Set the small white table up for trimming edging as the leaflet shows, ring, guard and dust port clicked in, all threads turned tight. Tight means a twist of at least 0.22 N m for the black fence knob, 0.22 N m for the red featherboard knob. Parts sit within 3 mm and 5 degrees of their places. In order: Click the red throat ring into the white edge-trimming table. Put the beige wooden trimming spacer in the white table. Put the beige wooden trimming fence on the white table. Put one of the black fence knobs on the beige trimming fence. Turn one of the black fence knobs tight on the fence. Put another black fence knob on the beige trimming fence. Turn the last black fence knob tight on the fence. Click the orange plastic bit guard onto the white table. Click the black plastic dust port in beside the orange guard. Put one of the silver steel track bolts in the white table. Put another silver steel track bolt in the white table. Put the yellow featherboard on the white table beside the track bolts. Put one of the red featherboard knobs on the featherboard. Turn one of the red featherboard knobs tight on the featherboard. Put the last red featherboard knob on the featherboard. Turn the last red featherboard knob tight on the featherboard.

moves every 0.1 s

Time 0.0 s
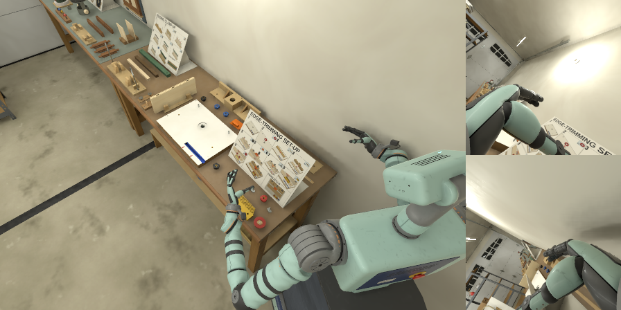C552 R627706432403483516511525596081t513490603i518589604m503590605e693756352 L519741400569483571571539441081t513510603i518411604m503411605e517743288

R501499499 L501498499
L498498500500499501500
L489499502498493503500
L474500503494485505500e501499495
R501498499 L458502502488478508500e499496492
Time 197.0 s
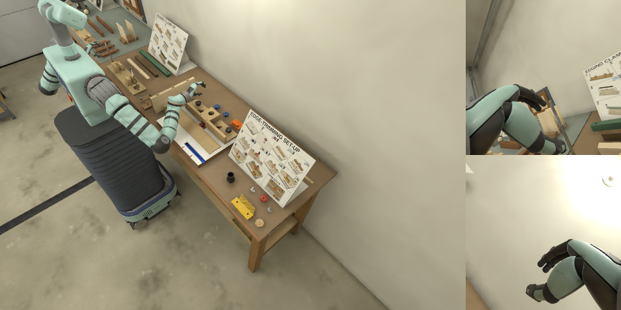C552 R467744549559561553537422550032t513517604i518562605m504561605e428733440 L282754668551561561499571430061t512497604i518424605m504424605e247741554

B497444499
B498450499
B499462499
B499475500
hold
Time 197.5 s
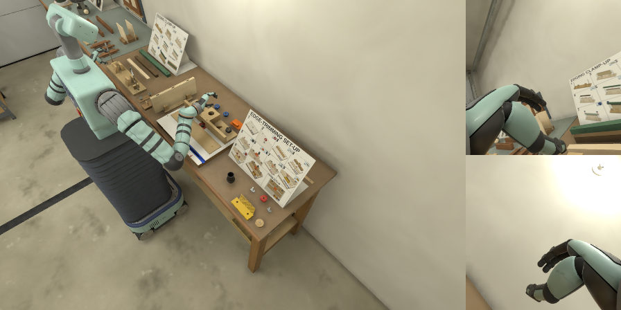C552 R482744529559561553537422550032t513517604i518562605m504561605e442734421 L297753649551561561499571430061t512497604i518424605m504424605e262742536

hold
hold
hold
hold
hold
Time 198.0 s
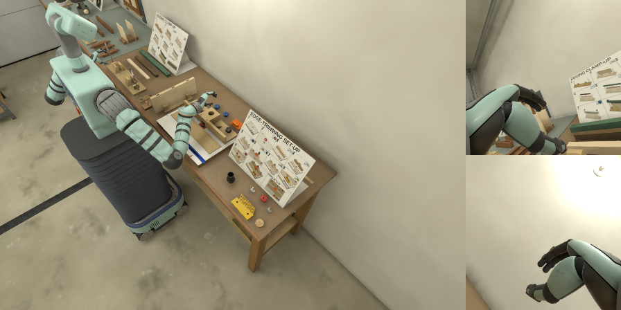C552 R481744531559561553537422550032t513517604i518562605m504561605e442734421 L296754650551561561499571429061t512497604i518424605m504424605e262742536

hold
hold
hold
R507498501497500503500
R517498500495501506500
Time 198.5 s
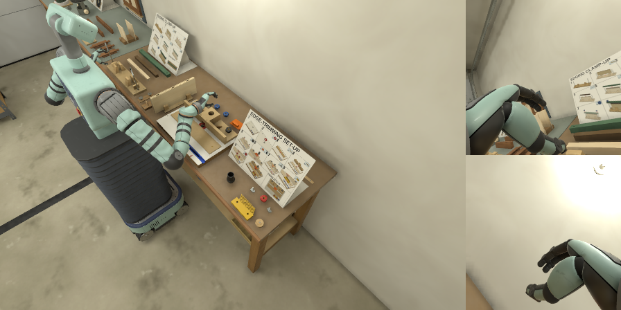C552 R481744530558562552537422551032t513517604i518562605m504561605e443732421 L297754650551561561499571429061t512497604i518424605m504424605e262742536

R526498499493501509500
R532497499490501512500
R536497499488501513500
R537497500488502514500
R536499500488502515500
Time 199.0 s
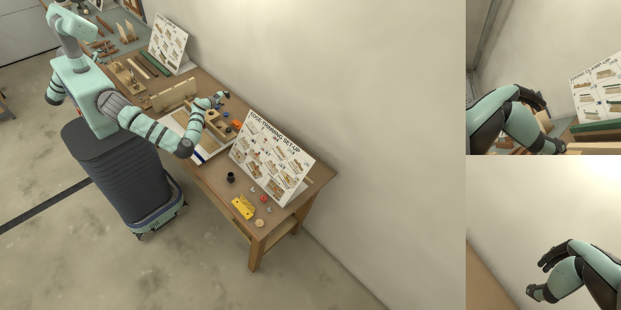C552 R499744530543582537554444562032t513517604i518562605m504561605e457716425 L297754650551561561499571429061t512497604i518424605m504424605e262742536

R533504500488502515500
R526514500488502514500e516472521
R518524500489502514500
R511535500489502513500
R505543500489502513500
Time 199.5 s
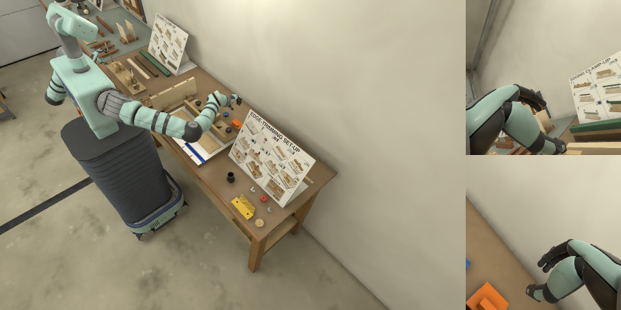C552 R511754529522596519567471568032t513517604i518562605m504561605e464705437 L297754650551561561499571429061t512497604i518424605m504424605e262742536

R501545500490502512500
R500542501491502511500
R500534501492501508500
R500525500494501506500
R499512499
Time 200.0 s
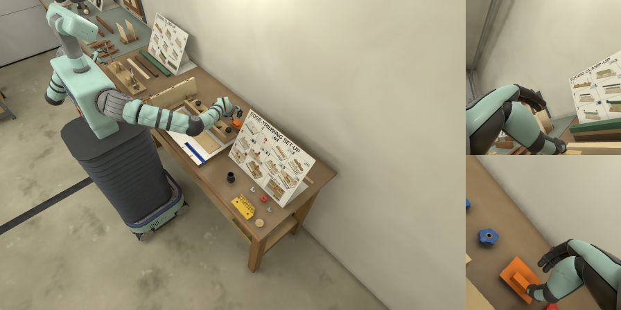C552 R512778529501600501572499569032t513517604i518562605m504561605e464710450 L297754650551561561499571429061t512497604i518424605m504424605e262742536

R499502499499500501500
hold
hold
R500506500
R500514500500500499500
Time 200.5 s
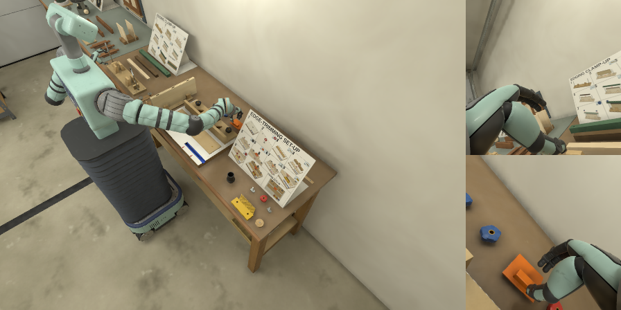C552 R512780529500600500572500569032t513517604i518562605m504561605e464711451 L297754650551561561499571429061t512497604i518424605m504424605e262742536

R500518499
R500518499
R500514499
R500509499
hold
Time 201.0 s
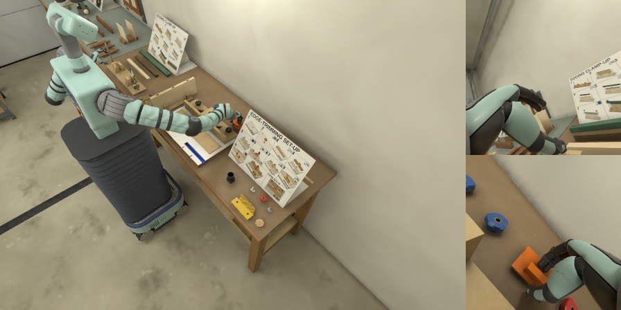C552 R512789529500600500572500569032t513517604i518562605m504561605e461716455 L297754650551561561499571429061t512497604i518424605m504424605e262742536

hold
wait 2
Rt500503500i500498500m500497500
Rt500505500i500496500m500495500
Ri500496500m500495500
Rt500504500i500496500m500495500
